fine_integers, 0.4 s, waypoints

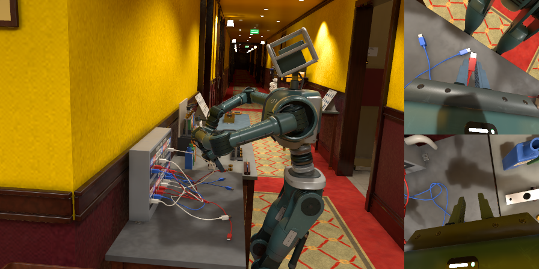R 459 -266 160, 34 0 -94, 0 -100 0, 29. L 339 -13 119, -53 -19 -83, -35 94 0, 15. Base. Camera 287 1739 645, 8 -98 -20, -99 -9 4
45906,-26635,16044,30914,70,5457,2875,33873,-1344,11855,4472,-25086,1375,1475,0,0,0

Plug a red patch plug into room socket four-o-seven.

45900,-26628,16045,30908,68,5454,2875,34656,-1034,18908,10548,-23421,3330,0,7,-2,0
